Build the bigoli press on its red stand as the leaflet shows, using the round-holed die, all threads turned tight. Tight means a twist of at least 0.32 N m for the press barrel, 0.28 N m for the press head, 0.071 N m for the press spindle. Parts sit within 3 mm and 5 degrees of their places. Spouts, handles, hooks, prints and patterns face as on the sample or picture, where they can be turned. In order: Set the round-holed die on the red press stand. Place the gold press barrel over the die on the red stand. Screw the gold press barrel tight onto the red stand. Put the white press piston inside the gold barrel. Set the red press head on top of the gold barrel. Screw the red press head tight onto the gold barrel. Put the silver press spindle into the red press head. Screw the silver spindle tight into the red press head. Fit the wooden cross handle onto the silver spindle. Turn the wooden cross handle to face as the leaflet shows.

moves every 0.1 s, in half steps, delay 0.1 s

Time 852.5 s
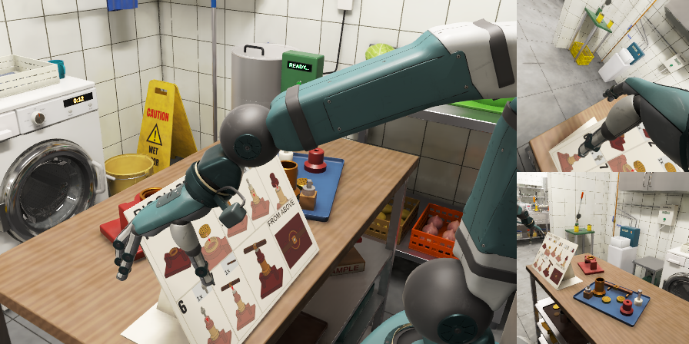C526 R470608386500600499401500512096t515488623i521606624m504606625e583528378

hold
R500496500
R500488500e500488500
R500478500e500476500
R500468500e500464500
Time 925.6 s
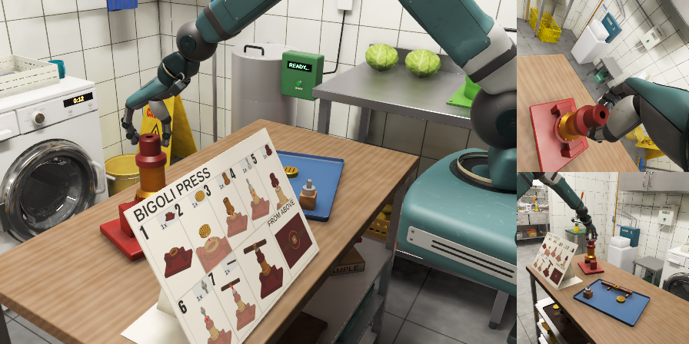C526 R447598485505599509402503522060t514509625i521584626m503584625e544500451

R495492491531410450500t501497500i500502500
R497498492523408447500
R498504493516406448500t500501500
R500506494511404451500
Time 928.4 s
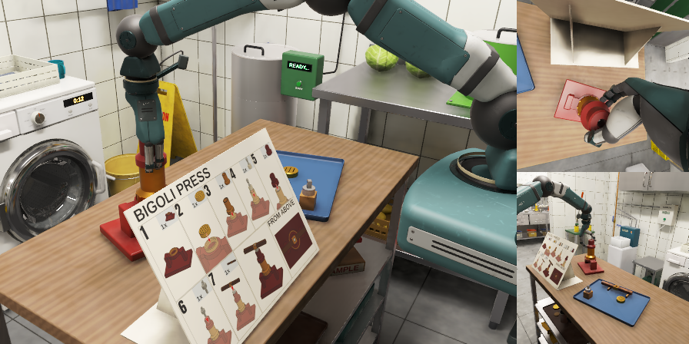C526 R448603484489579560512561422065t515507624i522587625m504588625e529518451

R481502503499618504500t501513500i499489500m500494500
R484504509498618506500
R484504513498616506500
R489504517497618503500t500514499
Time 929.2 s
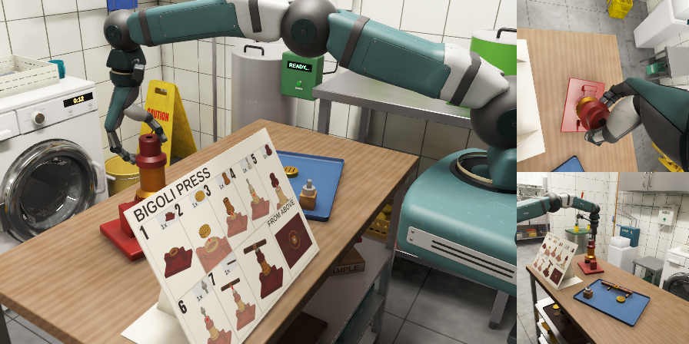C526 R445603485557582503418557499062t515509624i522586626m504586625e522536457

R507504520495618502500
R512504520496618500500
R515504517494618500500
R518504514494618500500
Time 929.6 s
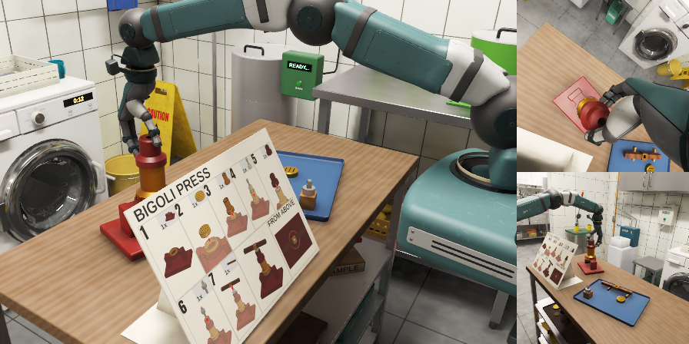C526 R445603487537582457444557561063t516508624i522585626m504586625e525532460

R520502510494616498500
R521502506494616498500
R521502502494618498500
R520502497495618496500
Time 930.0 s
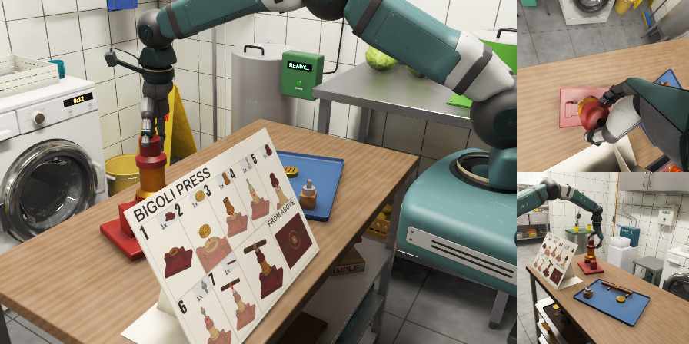C526 R446603488490580441508559580063t516507624i522585626m504586625e531521461

R520502493495618496500
R517502490497618497500
R514500486499616497500
R510500485498612499500
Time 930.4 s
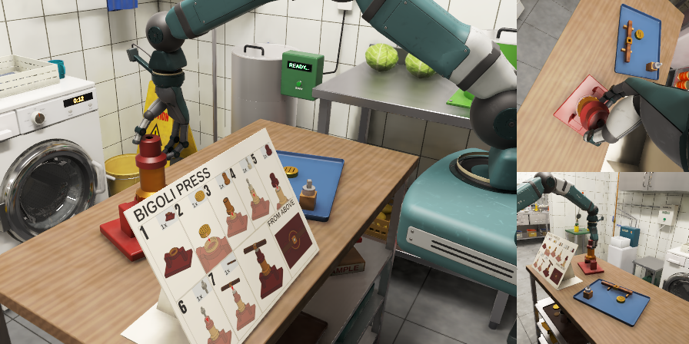C526 R448604487449580467566560544064t516507624i522585626m504586625e534513457

R507500483500604500500t499511500i499494500m501497500
R503500486500582500500t500504500i500498500m500499500
R501500492500556500500t500499500i500501500m500501500
R500500496501530503500t500497500i500504500m500504500
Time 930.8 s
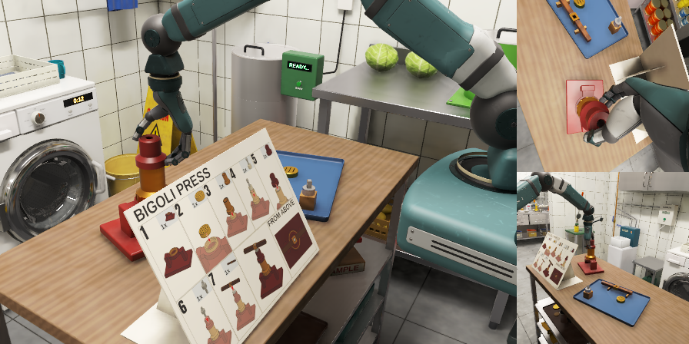C526 R449604486441580505580559493065t516506624i522585626m504585625e534511454

R501500498501510503500t501495500i500505500m500506500
R500500500t500493500i499509500m500508500
Rt499495500i499506500
Rt499498500m500503500
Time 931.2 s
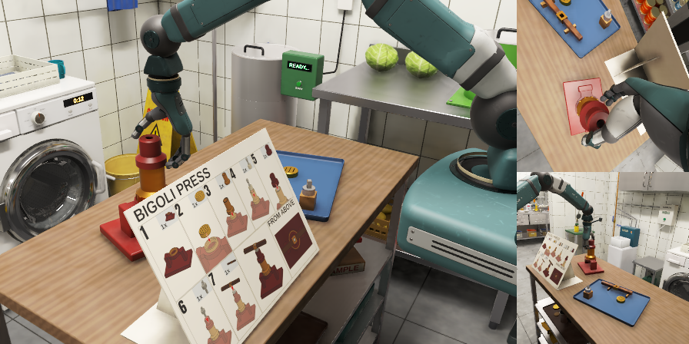C526 R449604486441580510579560486079t516499625i522593626m504593625e534511453

Rt499501500
R499500502500484500500
R498500506500456500500
R497500512500426500500
R496500516500402500500
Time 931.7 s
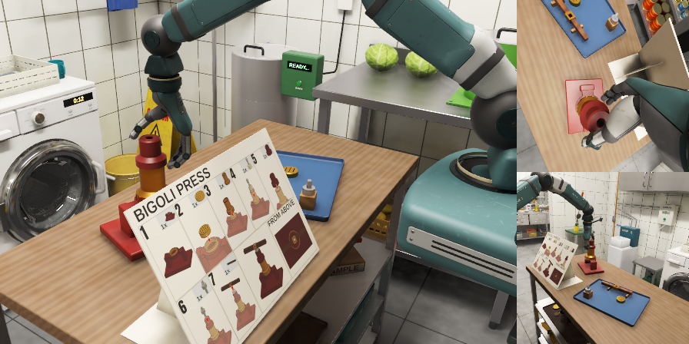C526 R449604486440580498580560503080t515499624i521594626m504594625e535511454

R493500517500388500500
R490500515501382503500
R487500512501382503500
R484500509503384503500
